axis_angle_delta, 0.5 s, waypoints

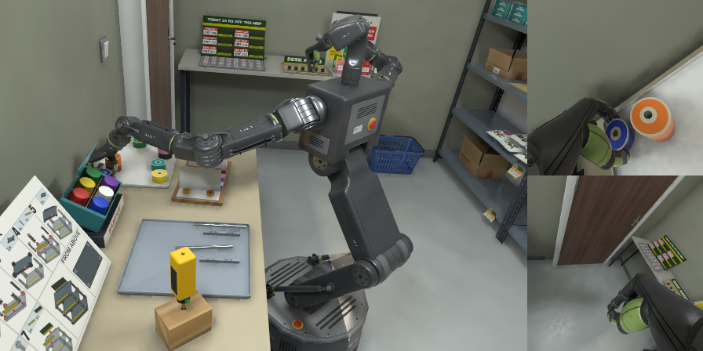R 449 -325 1121, -1 1 -100, 100 1 -1, 0, tips 14 38 123, 19 49 125, 7 44 69, -10 41 61, -21 40 55. L 497 689 876, 0 0 -100, -65 -76 0, 51, tips 15 -11 125, 24 -78 126, 6 -77 126, -10 -40 66, -22 -39 59. Base. Camera -749 1218 1652, 59 -64 -50, -69 -71 9

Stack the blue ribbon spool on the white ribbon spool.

right position: 0.0 0.0 0.0; rotation: 0.83 0.55 0.03 0.1; thumb: 0.1 0.3 -0.1; index: 0.0 0.3 0.0; middle: 0.0 0.0 0.0; ring: 0.0 0.0 0.0; little: 0.0 0.0 0.0
left position: -0.1 -0.2 5.3; gripper: 3.4; thumb: 0.1 -1.6 -0.2; index: -0.1 0.7 -0.1; middle: 0.0 0.8 -0.2; ring: 0.0 0.0 -0.3; little: 0.1 -0.1 -0.3
base: 0.0 0.0 0.0
